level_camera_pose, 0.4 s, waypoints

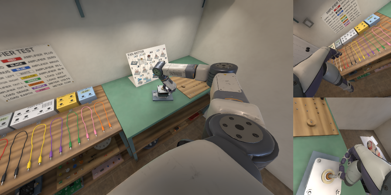R 170 530 558, -8 99 7, 96 9 -27, 0, tips 16 35 107, 19 54 108, 7 45 63, -11 43 56, -22 42 51. L -518 226 -49, 0 100 0, 59 0 -81, 96, tips 15 12 123, 21 -106 124, 4 -106 125, -13 -107 122, -28 -104 102. Base. Camera 612, 0 73 69, 100 0 0
R543632389492599507596509473000t500500500i500500500m500500500r500500500l500500500 L370557238500600500559500419096t500500500i500500500m500500500r500500500l500500500 B500500500

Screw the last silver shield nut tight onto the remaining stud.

R543632390492599507593505535008t500495500i500506500
